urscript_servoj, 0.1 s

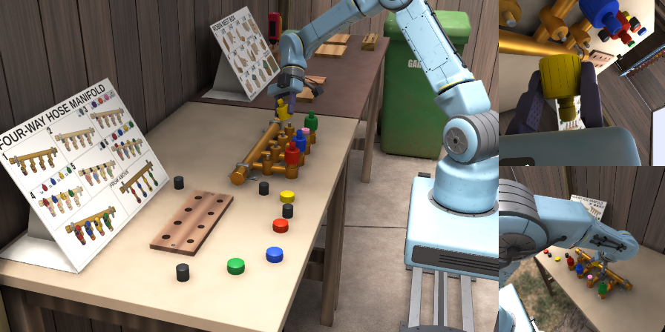R joints 45 40 31 94 -5 83 -109, 536 -103 134, -8 65 -75, -83 37 42, 36. Torso joints 493. Camera 204 1311 662, 27 -86 -44, -95 -30 0
servoj([0.7863, 0.6931, 0.5384, 1.6434, -0.0877, 1.4529, -1.9009])
rq_move(126)
set_torso([0.493])

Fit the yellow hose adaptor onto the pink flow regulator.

servoj([0.9065, 0.6832, 0.6370, 1.7273, -0.1721, 1.4328, -2.2215])
rq_move(160)
